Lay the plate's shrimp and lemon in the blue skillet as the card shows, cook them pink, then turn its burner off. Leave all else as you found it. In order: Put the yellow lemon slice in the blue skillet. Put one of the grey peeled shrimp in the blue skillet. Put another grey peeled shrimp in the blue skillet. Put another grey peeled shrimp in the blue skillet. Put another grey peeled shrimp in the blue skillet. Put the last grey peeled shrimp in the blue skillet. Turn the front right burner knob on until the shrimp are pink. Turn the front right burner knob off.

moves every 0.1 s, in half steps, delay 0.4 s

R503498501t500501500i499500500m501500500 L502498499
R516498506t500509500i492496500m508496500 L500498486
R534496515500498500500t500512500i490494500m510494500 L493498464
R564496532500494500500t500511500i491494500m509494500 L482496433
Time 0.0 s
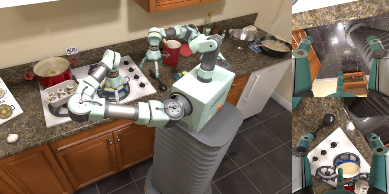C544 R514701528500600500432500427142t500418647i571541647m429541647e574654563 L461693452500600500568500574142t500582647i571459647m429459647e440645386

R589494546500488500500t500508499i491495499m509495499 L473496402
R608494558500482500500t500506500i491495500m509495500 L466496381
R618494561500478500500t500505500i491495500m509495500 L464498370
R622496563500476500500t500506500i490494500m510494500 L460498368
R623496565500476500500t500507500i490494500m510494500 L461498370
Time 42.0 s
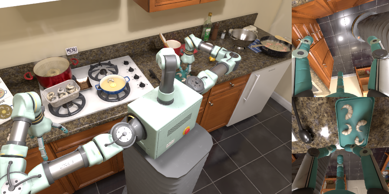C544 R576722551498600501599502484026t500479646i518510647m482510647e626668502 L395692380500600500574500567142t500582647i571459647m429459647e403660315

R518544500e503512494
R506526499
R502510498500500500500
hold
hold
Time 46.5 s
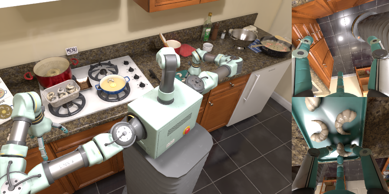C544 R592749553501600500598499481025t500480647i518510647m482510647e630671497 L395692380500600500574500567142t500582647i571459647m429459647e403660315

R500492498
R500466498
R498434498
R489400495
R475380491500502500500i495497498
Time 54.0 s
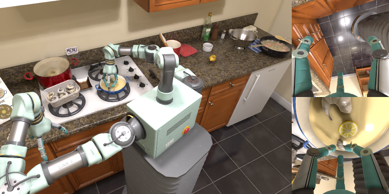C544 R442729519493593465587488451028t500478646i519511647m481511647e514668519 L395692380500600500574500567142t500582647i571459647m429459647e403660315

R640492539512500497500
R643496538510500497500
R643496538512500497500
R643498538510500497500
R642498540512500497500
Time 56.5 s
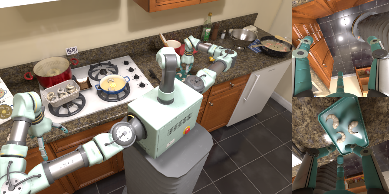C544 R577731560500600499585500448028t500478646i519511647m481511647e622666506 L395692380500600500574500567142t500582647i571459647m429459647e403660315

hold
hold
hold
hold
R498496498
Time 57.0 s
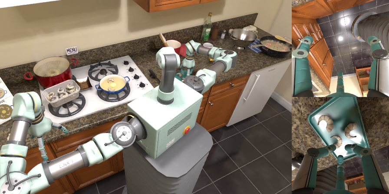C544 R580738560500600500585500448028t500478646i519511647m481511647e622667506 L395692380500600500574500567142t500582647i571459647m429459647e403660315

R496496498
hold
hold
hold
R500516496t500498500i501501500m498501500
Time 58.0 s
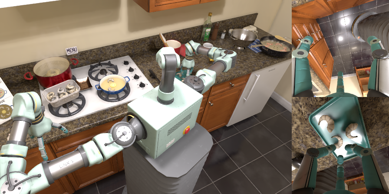C544 R579739560500600500585500448029t500477646i519511647m480511647e622667506 L395692380500600500574500567142t500582647i571459647m429459647e403660315

R502518496
hold
hold
hold
Rt500504500i496498500m504498500
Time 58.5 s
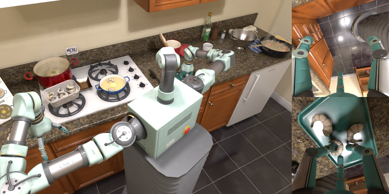C544 R579749560501600500584499446033t500475647i521512647m479512647e621667507 L395692380500600500574500567142t500582647i571459647m429459647e403660315

Rt500505500
Rt500505500i495497500m504497500
Rt500505500i495497500m504497500
Rt500505500i495497500m504497500
Rt500499500i495497500m500500499
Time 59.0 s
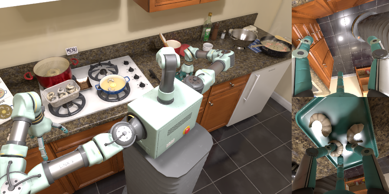C544 R579749560500600500584500446030t500477647i520511647m480511647e620668507 L395692380500600500574500567142t500582647i571459647m429459647e403660315

Rt500502499i498499499m503498499
Rt500506497i494497496m507495496
R500494498t500506498i497498498m506496498
R500468498t500505498i497498498
R498434498i498498499
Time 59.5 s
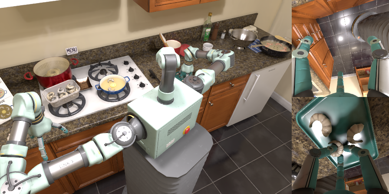C544 R579749560500600500584500446022t500480647i515508648m483510647e620668507 L395692380500600500574500567142t500582647i571459647m429459647e403660315

R489398495m504496498
R473378489500504498500
R444380481498508496500
R417396474497514494500t500505498i497497498m505495497
R389426466495518489500i496497498e435466553 Le498502502
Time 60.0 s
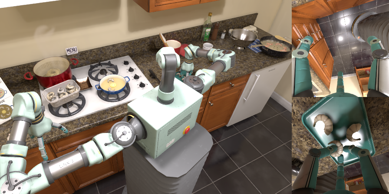C544 R579743560500600500584500446019t500482647i514508646m484510647e621667507 L395692380500600500574500567142t500582647i571459647m429459647e403660315

R374452460495522487500e418462561
R366474457495522487500e401458565
R362488455495522487500e390466563 Le502498500
R362494455495522487500
R360496455495524487500
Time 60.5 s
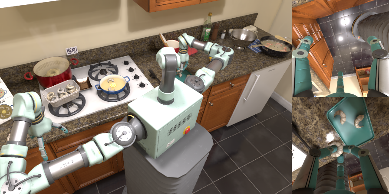C544 R564723556504600498580496440019t500482647i514508646m485509647e617664510 L395692380500600500574500567142t500582647i571459647m429459647e403660315

R360498455495524487500
R360498455497524488500
R360498455497522488500
R362498455497522488500i497498499m504494498
R362498455497522488500
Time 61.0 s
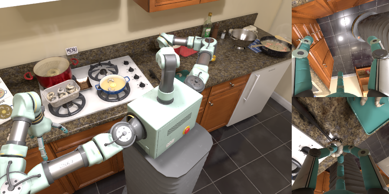C544 R536720548513599494568486428019t500482647i514508646m485509647e596657523 L395692380500600500574500567142t500582647i571459647m429459647e403660315

R362498455499522488500
R362498455500522486500
R362498457500522486500
R360498457500522486500
R362500455501520488500
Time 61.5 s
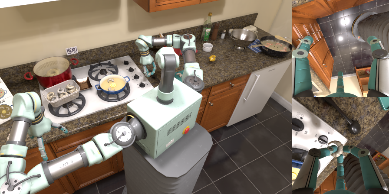C544 R506720539522597489553479418019t500481647i513508646m484509647e566655530 L395692380500600500574500567142t500582647i571459647m429459647e403660315

R364500455501516490500
R372502458501512492500
R386504462500508496500
R405506468
R430508477i498497499m505495497
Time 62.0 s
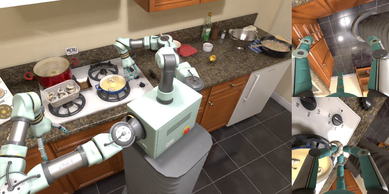C544 R477721530530594485538474411019t500481647i513508646m484509647e532656527 L395692380500600500574500567142t500582647i571459647m429459647e403660315

R456510485
R477508491
hold
hold
hold
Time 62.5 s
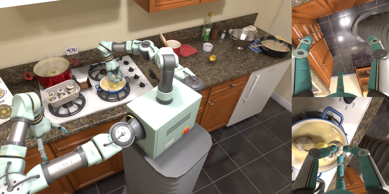C544 R455722524532593483533473409019t500481647i514508646m484509647e505658514 L395692379500600500574500567142t500582647i571459647m429459647e403660315

hold
hold
hold
R508498499
hold
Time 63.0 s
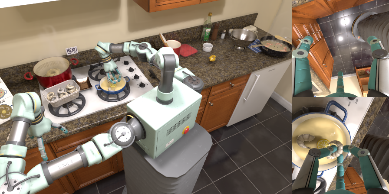C544 R453723523531593483533473409019t500481647i514508647m484509647e501659511 L395692380500600500574500567142t500582647i571459647m429459647e403660315

R508498499
R506498499
hold
hold
R513518495
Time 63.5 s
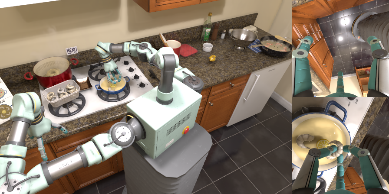C544 R453723523531593483533473410019t500481647i514508647m484509647e502659511 L395692380500600500574500567142t500582647i571459647m429459647e403660315

R519536492
R526552489500502498500
R526552489
R522546489
R517534492
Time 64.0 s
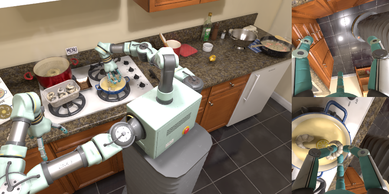C544 R454725523531594484533473409019t500481647i514507647m484509647e502660511 L395692380500600500574500567142t500582647i571459647m429459647e403660315

R511520493
hold
hold
hold
Rt500504498i499498499m503496498
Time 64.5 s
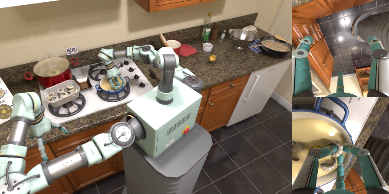C544 R457735521532593483532473409019t500481647i514508647m484509647e506666515 L395692380500600500574500567142t500582647i571459647m429459647e403660315

Rt500501500i500499500m501499500
Rt500499500i501500500m499500500
Rt500498500i502501500m498501500
Rt500496500i503502500m497501500
Rt500497500
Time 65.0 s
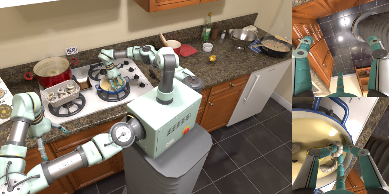C544 R458735521532593483532473409019t500482646i514508647m484509647e507666515 L395692380500600500574500567142t500582647i571459647m429459647e403660315

Rt500499500i503502500m498501500
hold
R504492500i503502500
R496470503
R493444511i502502500
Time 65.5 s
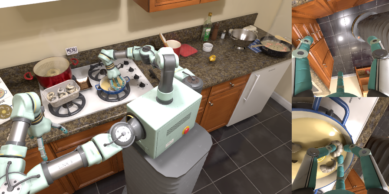C544 R458735521532593483532473409026t500478647i517509647m482511647e507667515 L395692380500600500574500567142t500582647i571459647m429459647e403660315

R513424524500500502500i500501500
R548422536
R589440547502502504500
R618464553503502506500
R633482552505504509500
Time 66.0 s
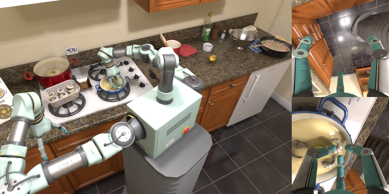C544 R456730522532593483532473409028t500478647i519511646m481511647e506664514 L395692380500600500574500567142t500582647i571459647m429459647e403660315

R637492549507506509500
R637496547507506511500
R635496547507506511500e647508534
R637496547507506511500
R637498547507506509500
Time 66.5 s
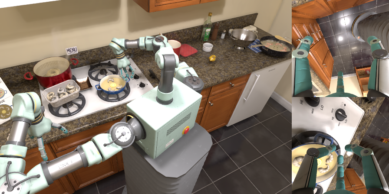C544 R476721532528595485532476408028t500478647i519511646m481511647e525656524 L395692380500600500574500567142t500582647i571459647m429459647e403660315

R637498549507506511500
R637498549507504511500
R637498549507504511500
R637498547507506511500
R635498547507506511500
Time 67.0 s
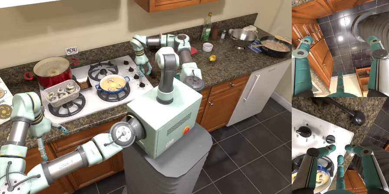C544 R503721542520597489529484406028t500478647i519511646m481511647e557656531 L395692380500600500574500567142t500582647i571459647m429459647e403660315

R635498547507506511500
R635498547507506509500
R635498547507506511500
R635498547507506511500
R637500547507506511500
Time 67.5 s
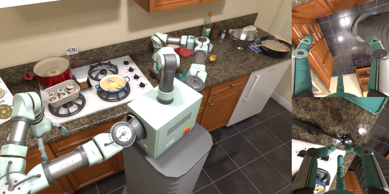C544 R531721552511599493526490404028t500478647i519511646m481511647e586658527 L395692380500600500574500567142t500582647i571459647m429459647e403660315

R635506549505504509500
R633516546505504509500
R624532543
R612548538
R587562529502502500500
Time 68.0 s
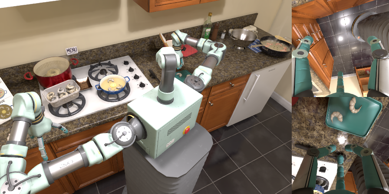C544 R559721562503600498523497403028t500478647i519511646m481511647e608661517 L395692380500600500574500567142t500582647i571459647m429459647e403660315

R560568519
R533560510
R516546504
R506526501
hold
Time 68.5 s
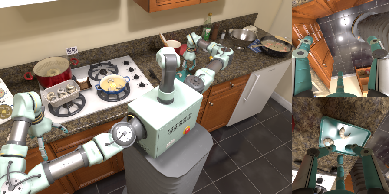C544 R583730570500600499521499402028t500478647i519511646m481511647e618665510 L395692380500600500574500567142t500582647i571459647m429459647e403660315

hold
hold
hold
hold
R498496498
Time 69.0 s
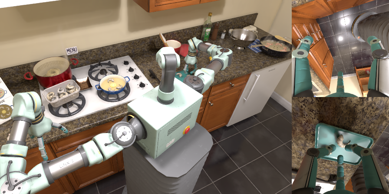C544 R586738571500600499521499402028t500478647i519511646m481511647e618666510 L395692380500600500574500567142t500582647i571459647m429459647e403660315

R496496498
hold
hold
hold
R498516496500498500500t500497500i502501500m498501500
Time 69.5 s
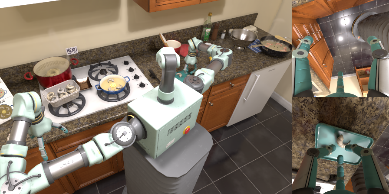C544 R586738571500600500521499402028t500478647i519511646m481511647e618666510 L395692380500600500574500567142t500582647i571459647m429459647e403660315

R497534494
R497548494502496500500t500498500
R498548496
R500540496
R500530498
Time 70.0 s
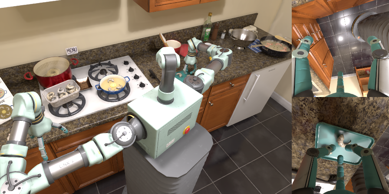C544 R585739571500600499521499402030t500477647i520512646m480512647e617666510 L395692380500600500574500567142t500582647i571459647m429459647e403660315

R500518498
R500506498
hold
hold
Rt500505500i497498500m505497500
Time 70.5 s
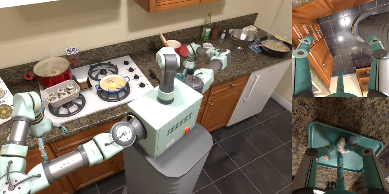C544 R584749571500600500522500403033t500475647i521512647m479512647e616668511 L395692380500600500574500567142t500582647i571459647m429459647e403660315

Ri496497500
Rt500505500m505497500
Rt500505500i496497500m506497499
Rt500505500i496497500m505497500
Rt500500499i500500499m505497500
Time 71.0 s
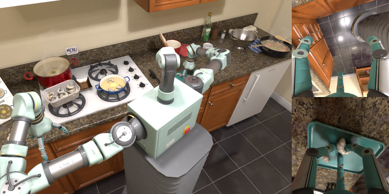C544 R584749571500600500523500403029t500478647i520512647m481511647e616668511 L395692380500600500574500567142t500582647i571459647m429459647e403660315

Rt500499499i500500499m505497500
Rt500505498i495497498m503498498
R500494498t500507498i492496497m505498496
R500468498t500506499i493496498m503498497
R498436498t500504499m503499498
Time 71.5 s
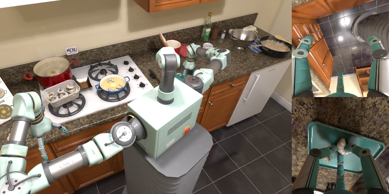C544 R584749571500600500523500403020t500481647i517510647m487507647e616668511 L395692380500600500574500567142t500582647i571459647m429459647e403660315

R489398495500500502500
R475378489i494495497m502500499
R446380481498502504500m502501500
R419396474497502506500
R393424467497502508500t500504498i493494496m503500499
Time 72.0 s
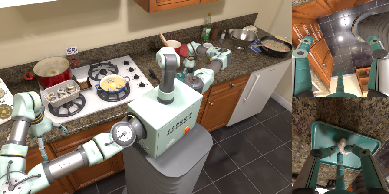C544 R584743571500600500523500403016t500484647i516510647m489505645e617667511 L395692380500600500574500567142t500582647i571459647m429459647e403660315

R376450463497502508500m504500498e460478529 Le498500502
R368474458495502509500m504500499
R364488457495502509500t500504498
R364494455495504511500
R362498457495504511500
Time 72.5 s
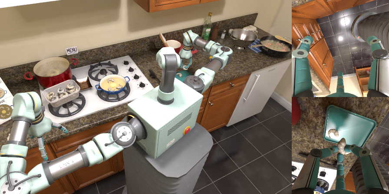C544 R570723567496600499522500402015t500484646i516510647m489506646e616664511 L395692380500600500574500567142t500582647i571459647m429459647e403660315

R362496457497504512500
R362498457495502511500
R362498457497502512500e419496536
R362498457495502511500e415496534
R362498457497504512500e412498532
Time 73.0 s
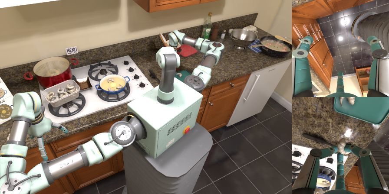C544 R541721559489599496519498402015t500485646i516510647m490506646e606661518 L395692380500600500574500567142t500582647i571459647m429459647e403660315

R364496457497504512500e408504529
R364498457495504511500e400504526
R364498459495502511500
R364498459495502511500
R364496459497502512500
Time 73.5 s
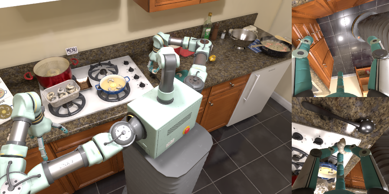C544 R512721551482598494518497402015t500485646i516510647m490506646e589661526 L395692380500600500574500567142t500582647i571459647m429459647e403660315

R364496457497504512500
R364498457497504512500
R364500457495502511500
R364498457495502511500
R366500457497502510500
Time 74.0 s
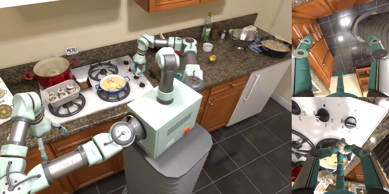C544 R482721543474596491516495401015t500485646i516510647m490506646e568662531 L395692380500600500574500567142t500582647i571459647m429459647e403660315

R370500460
R386502464
R403506470500500502500
R430510477
R456510485
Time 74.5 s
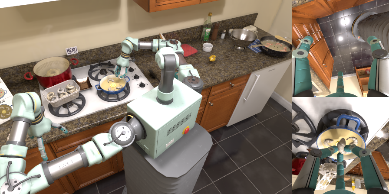C544 R453721534468594488515493401015t500485646i516510647m490506646e545665530 L395692380500600500574500567142t500582647i571459647m429459647e403660315

R479508491
R492502497
hold
hold
hold
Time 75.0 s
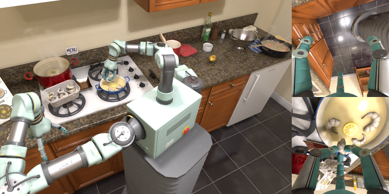C544 R436723529467594488515492401015t500485646i516510647m490506646e526666525 L395692380500600500574500567142t500582647i571459647m429459647e403660315

hold
hold
R506498501
R508498501
hold
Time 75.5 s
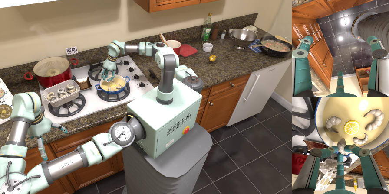C544 R435723529467594488515493401015t500485646i516510647m490506646e524667525 L395692380500600500574500567142t500582647i571459647m429459647e403660315

hold
hold
hold
R496516498
R491534495500500502500
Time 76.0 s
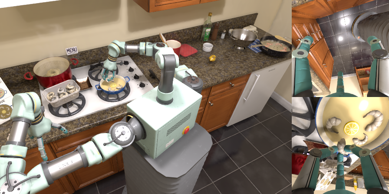C544 R435723529467593488515493401015t500485646i516510647m490506646e525667525 L395692380500600500574500567142t500582647i571459647m429459647e403660315

R485550492
R485552494
R487542494
R491532495
R496518498
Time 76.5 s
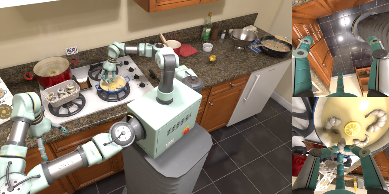C544 R434727529466593488515493401015t500485646i516510647m490506646e524668524 L395692380500600500574500567142t500582647i571459647m429459647e403660315

hold
hold
hold
Ri495496498m502500499
Rt500501499i498498499m501500499
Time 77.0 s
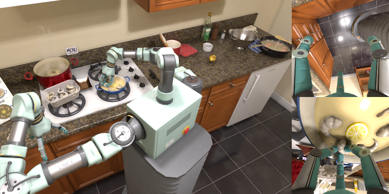C544 R431735528466593488515493401015t500485646i516510647m490506646e521674523 L395692380500600500574500567142t500582647i571459647m429459647e403660315

Rt500499500i501500500m499500500
Rt500498500i502501500m498501500
Rt500497500i503501500m497502500
Rt500496500i503502500m496502500
Ri501500500m494504500
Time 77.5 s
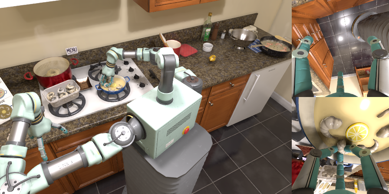C544 R431735528466593488515493401016t500484646i516510647m489506646e521674523 L395692380500600500574500567142t500582647i571459647m429459647e403660315

hold
R504492498m496503501
R512470503
R527446507
R554428519500502500500t500499500
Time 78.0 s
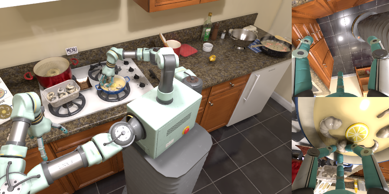C544 R431735528466593488515493401025t500479646i519512647m484509646e521674523 L395692380500600500574500567142t500582647i571459647m429459647e403660315

R583428528
R608444537500502496500
R622462543501502494500
R629480546501502490500
R629490546501504490500
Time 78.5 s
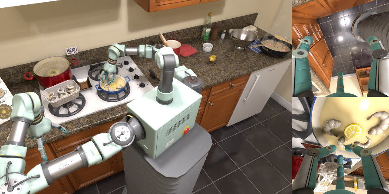C544 R436727530466593488514493401027t500479646i519511647m481511647e525670525 L395692380500600500574500567142t500582647i571459647m429459647e403660315

R631494546501504488500
R631496546503504488500
R631496546504504486500
R631498546504504486500
R631496548503504488500
